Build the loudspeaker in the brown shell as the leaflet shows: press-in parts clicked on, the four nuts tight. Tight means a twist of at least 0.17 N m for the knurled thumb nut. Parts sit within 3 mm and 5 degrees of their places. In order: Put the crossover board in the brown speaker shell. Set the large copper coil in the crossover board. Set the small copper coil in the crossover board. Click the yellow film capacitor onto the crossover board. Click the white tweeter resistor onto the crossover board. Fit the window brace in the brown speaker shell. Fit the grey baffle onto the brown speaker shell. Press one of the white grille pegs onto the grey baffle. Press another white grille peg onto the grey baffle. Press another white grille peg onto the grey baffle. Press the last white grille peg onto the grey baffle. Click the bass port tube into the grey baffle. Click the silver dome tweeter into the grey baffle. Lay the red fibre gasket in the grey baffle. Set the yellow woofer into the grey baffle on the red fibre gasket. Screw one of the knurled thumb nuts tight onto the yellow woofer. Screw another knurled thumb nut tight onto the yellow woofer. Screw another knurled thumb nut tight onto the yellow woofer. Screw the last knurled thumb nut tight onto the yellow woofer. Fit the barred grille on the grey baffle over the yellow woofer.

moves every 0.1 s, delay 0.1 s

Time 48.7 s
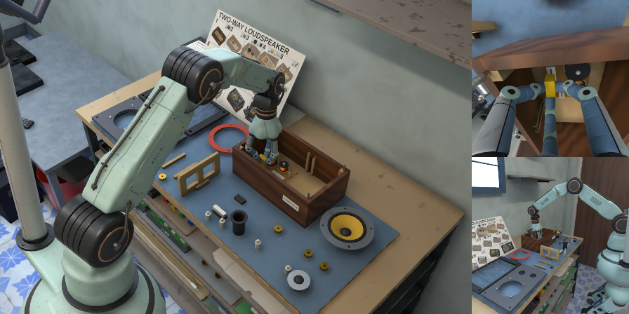C544 R523758514500599484600502510015t500484646i513507646m486508645e479650465

R500503500
hold
hold
R500500500
hold
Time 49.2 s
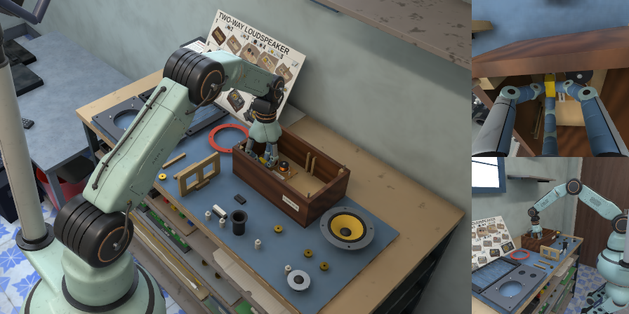C544 R523760514500599484600501510015t500484646i513507646m486508645e480652466

Rm517493491
Rt500516491i479485485m520491488
R499501500501499499500t500523486i471481477m528486481
R499502500502497498500t500524485i470481475m528485479
R499504499
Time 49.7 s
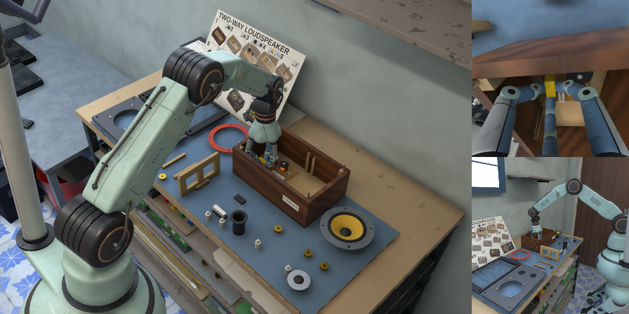C544 R523760514501599485599500511014t500485645i513507646m487508645e480651465

R500505500i470480475
R500507500
R500509500
R500511499
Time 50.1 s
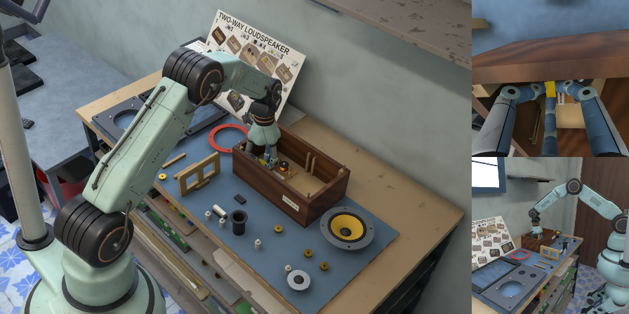C544 R523762514503599486599499512013t500486645i513507646m488508645e479651465

R500513499
R499515499
R500516500t500522487i469483476m527483479
R500515500
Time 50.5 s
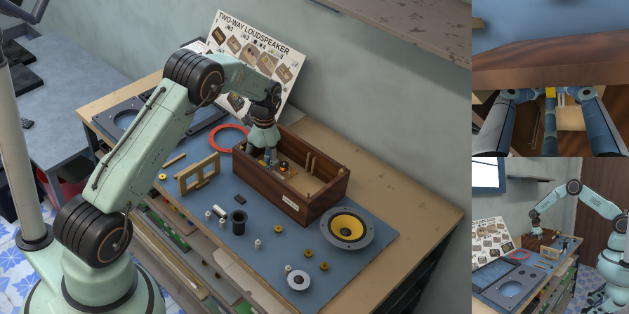C544 R523764514503599487599499512013t500486645i513507645m488507645e480652466

hold
R500511500
R500507500
R500503500
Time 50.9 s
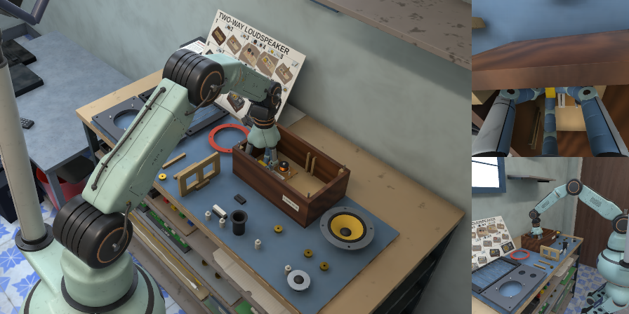C544 R523764514503599487599499513013t500485645i512507645m487507644e480652466

R500500501
R500499501
R500498500
hold
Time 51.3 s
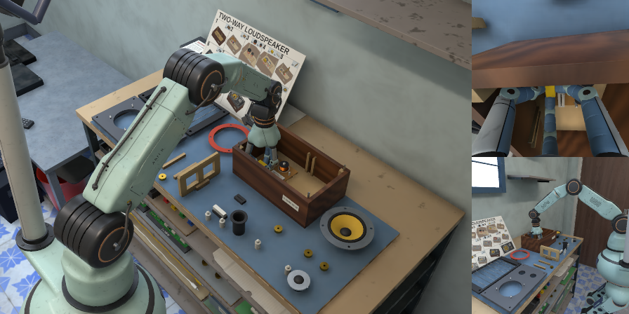C544 R523764514502599486599499513013t500485645i513507645m487507645e480652466

hold
hold
R500501500
R500503500t500518490i476487484m522488485
Rt500506497i491495496m508496496
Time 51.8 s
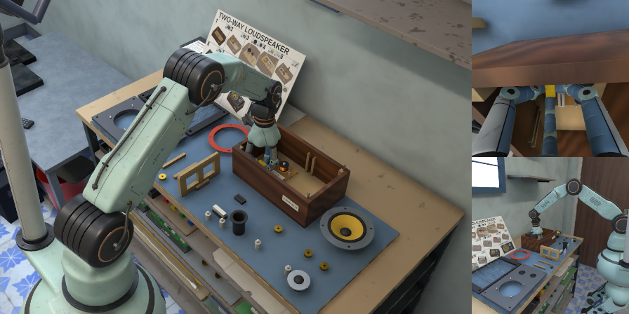C544 R523764514502599486599499512013t500485645i513507645m487507645e480652466

Rt500499500i501500500m499501500
Rt500497500i502501500m498501500
hold
hold
R499499500
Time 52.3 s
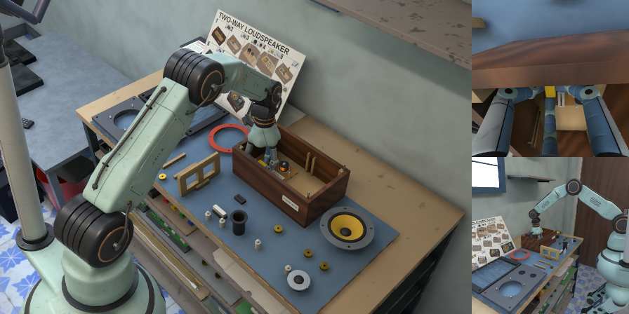C544 R523764514502599486599499512019t500482645i515509646m485508645e480652466

R499486500
R499470500
R500457500
R499452499500498500500i501501500
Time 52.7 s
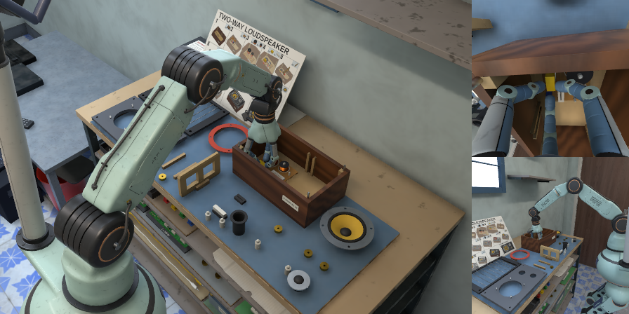C544 R523758514502599486599499512019t500482645i515509646m485508645e479649464

R497459497500492501500t500499501i502501501m498501501
R495470494500485502500t500496501i504502501m496503501
R493482491500479503500m496503501
R491489490500475504500i503502500m497502501
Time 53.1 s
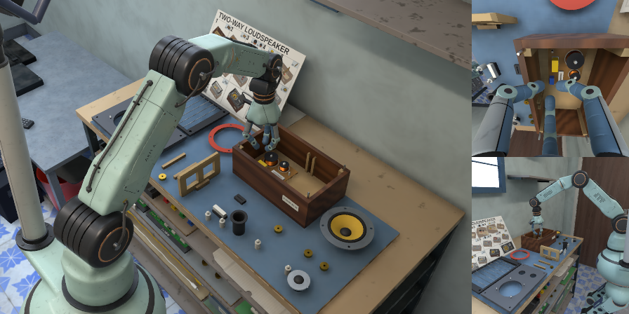C544 R522740512503599487597500524023t500480646i517510646m484509646e474640459

R489494489500471504500
R488497487501467504500
R487501486501464505500
R486504485500464505500
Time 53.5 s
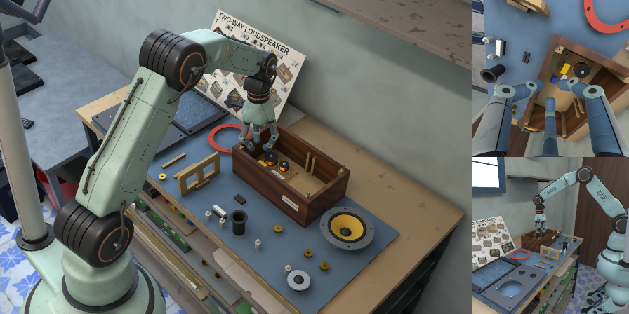C544 R517737508503599489578505562029t500478646i520511646m481511647e471633454

R487505486500464504500
R487505486501463504500
R486506485501464504500
R487506485501464503500
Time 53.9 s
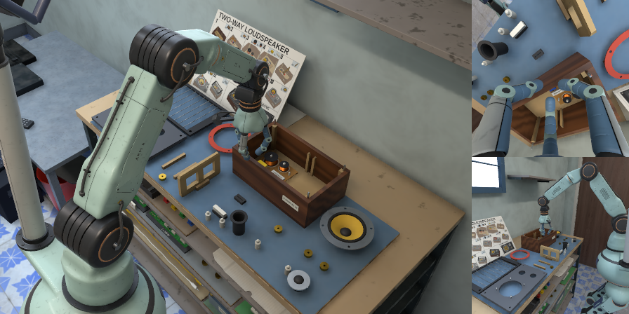C544 R511739501502600491534508594029t500478646i520511646m481511647e468629449

R487506485501463503500
R487505486500463503500
R486506486500464503500
R486506486501464503500
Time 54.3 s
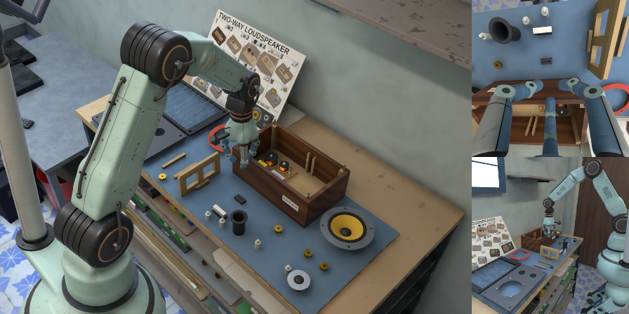C544 R506742495502600493479507598029t500478646i520511646m481511647e465625445

R487506485501463503500
R487505485501463502500
R486505485501463502500
R486506486501463502500
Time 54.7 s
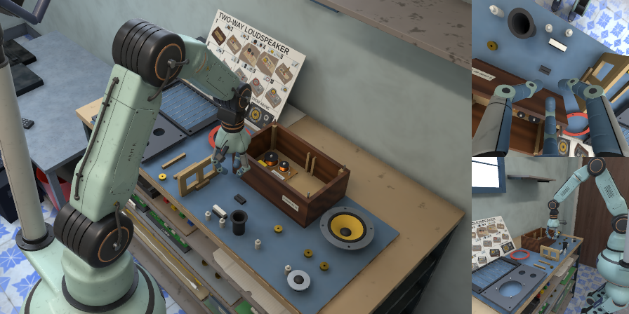C544 R500745489501600496431504573029t500478646i520511646m481511647e462622442

R487506486501464502500
R487506485501463501500
R487507485501463501500
R487510486501465501500
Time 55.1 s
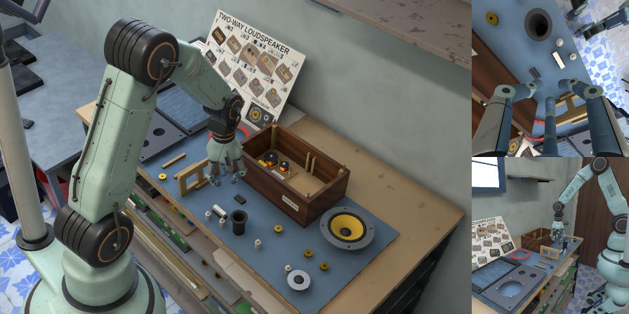C544 R494747483501600498403502526029t500478646i520511646m481511647e460619438

R489516489501471501500
R492521492501478501500
R496529495501487500500
R499533498500495500500
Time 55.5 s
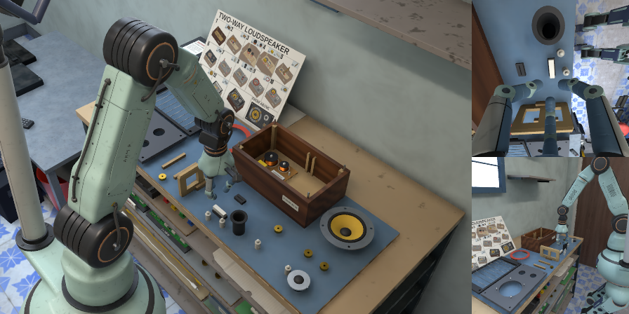C544 R489754478500600500402500482029t500478646i520511646m481511647e461620439

R500524500
R500512500
hold
R499501499
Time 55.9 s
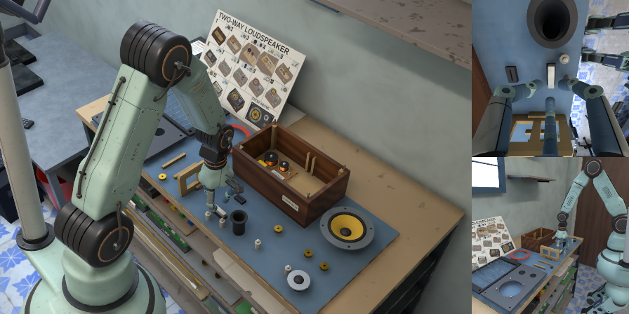C544 R489764477500600500403500477029t500478646i520511646m481511647e465625445

hold
hold
hold
R500505501
R500509501501500500500
